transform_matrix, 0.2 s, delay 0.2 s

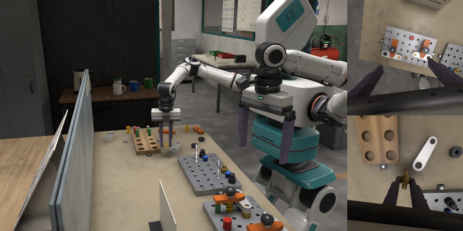R 507 -251 916, 0 -1 -100, -92 40 -1, 27. L 499 361 1126, 0 0 -100, 17 -99 0, 128. Base. Camera 1066 963 1476, -42 -86 -30, -90 44 0
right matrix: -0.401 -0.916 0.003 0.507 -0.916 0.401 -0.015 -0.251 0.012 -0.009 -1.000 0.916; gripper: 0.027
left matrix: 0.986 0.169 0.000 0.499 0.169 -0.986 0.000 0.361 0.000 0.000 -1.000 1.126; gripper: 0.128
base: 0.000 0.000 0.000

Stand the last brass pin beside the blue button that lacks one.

right matrix: -0.828 -0.421 0.371 0.536 -0.391 0.907 0.155 -0.298 -0.401 -0.016 -0.916 0.923; gripper: 0.000
left matrix: 0.986 0.169 0.000 0.499 0.169 -0.986 0.000 0.360 0.000 0.000 -1.000 1.126
